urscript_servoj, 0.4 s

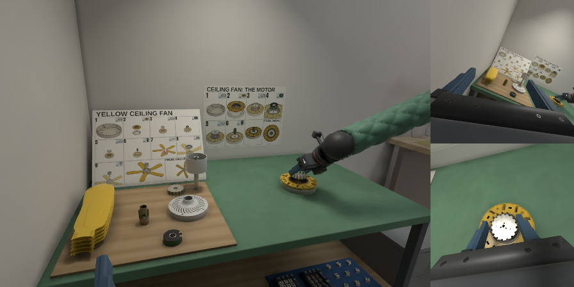R joints 64 84 -99 125 14 -59 -82, 613 -530 67, 65 -30 -70, -42 -91 0, 59. L joints -23 -3 21 144 -109 48 -40, 508 285 213, 91 -41 8, -42 -89 20, 110. Torso joints 757. Base. Camera 277 292 416, 66 -69 -29, -72 -69 3
servoj([1.1181, 1.4671, -1.7240, 2.1888, 0.2510, -1.0354, -1.4314]) # right
rq_move(117) # right
servoj([-0.3989, -0.0603, 0.3683, 2.5060, -1.9064, 0.8317, -0.7028]) # left
rq_move(0) # left
set_torso([0.757])
set_base([0.000, 0.000, 0.0000])

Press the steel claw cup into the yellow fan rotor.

servoj([1.1522, 1.4537, -1.7818, 2.1729, 0.2297, -1.0271, -1.4055]) # right
rq_move(153) # right
set_base([0.000, 0.000, -0.0001])
